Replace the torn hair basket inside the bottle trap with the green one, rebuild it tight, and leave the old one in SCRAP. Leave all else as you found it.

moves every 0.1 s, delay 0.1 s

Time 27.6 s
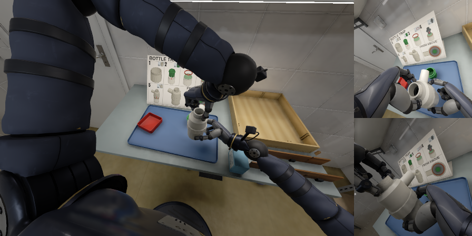C548 R525605327403524505505500600061t515508625i524584625m506584625r490542556l478542550e615605235 L524578327500600500518500402046t515484624i524423625m506423625r490458561l478460554e453500323

L499499499500558499500r500502503l501501504e438526511
L499500499500557499500r500501504l501501504
L499500500501553499500r500500502
L500501501501549499500e458534503
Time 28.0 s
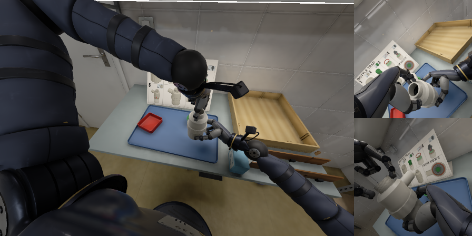C548 R525605327403524505505500600061t515508625i524584625m506584625r490542556l478542550e615605235 L524578327500600499439500421046t515484624i523423625m506423625r490460565l479461559e429513327

L500500501500546499500r500499501
L501499500499543499500
L500499500499542500500
L500500501500542500500
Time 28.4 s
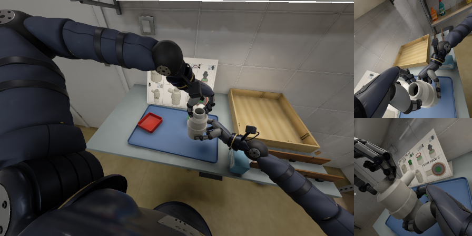C548 R525605327403524505505500600061t515508625i524584625m506584625r490542556l478542550e616604235 L524577327500600500403500475046t515484624i523423625m506423625r490460566l479461559e420524329

L500500501500542499500
L500500500500544499500
L500500500500547500500
Rt502536494i499482498 L501501500500551500500e532513517
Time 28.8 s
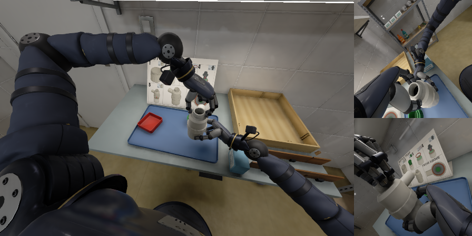C548 R525605327403524505505500600061t515508625i524584625m506584625r490542556l478542550e616604235 L523577327500600500407500537046t515484624i523423625m506423625r490460566l479461559e425534335

L501501500500555500500
L501500500500558500500
L501500500501559500500e553504512
Rt503537493 L501500500501556500500
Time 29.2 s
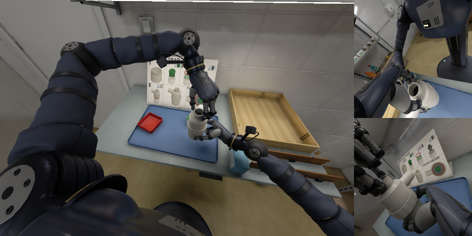C548 R525605327403524505505500600061t515508625i524583625m506584625r490542556l478542550e615604235 L524578327501600499463501593046t515484624i523423625m506423625r490460566l479461559e444538341

L500500499501547501500
Rt504538492i499481497m499482496 L500500499501535501500e532499501
L500500500501521501500
L499500501501511501500
